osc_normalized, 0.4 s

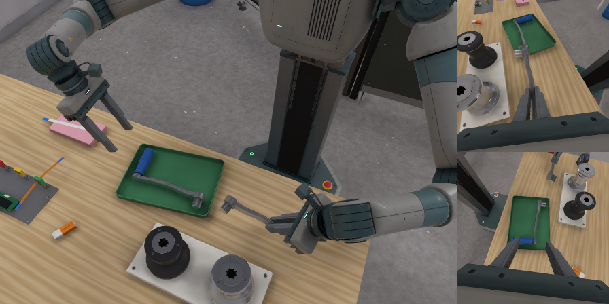R 540 -333 183, -6 43 -90, 99 15 0, 70. L 536 122 91, -10 -57 -82, -99 8 7, 12. Camera 935 207 905, -53 -29 -80, -47 88 0

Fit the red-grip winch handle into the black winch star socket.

[0.000, 0.000, 0.000, 0.000, 0.000, 0.000, -0.09, 0.060, -0.143, 0.124, -0.170, 0.233, 0.324, 1.00]
